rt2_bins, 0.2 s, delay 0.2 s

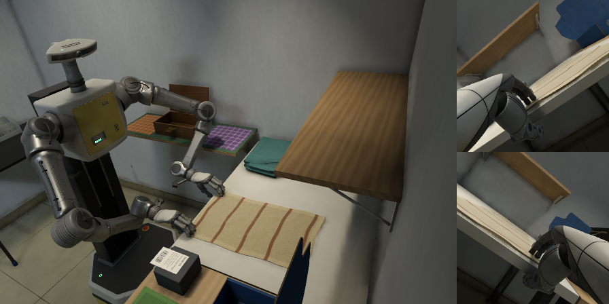R 553 -89 -7, 63 0 -78, 78 0 63, 42, tips 15 26 134, 25 83 135, 7 85 134, -12 81 131. L 549 162 -7, 61 0 -79, -79 0 -61, 52, tips 14 -22 134, 25 -91 135, 7 -90 136, -11 -80 132. Base. Camera 1188 -760 904, -43 74 -52, 89 45 -10

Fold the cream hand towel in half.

0 125 128 129 128 122 126 160 125 99 138 130 141 132 129 132 130 128 131 128 126 128 129 127 123 128 166 128 133 129 128 127 128 128 130 128 128 132 128 128 128 128
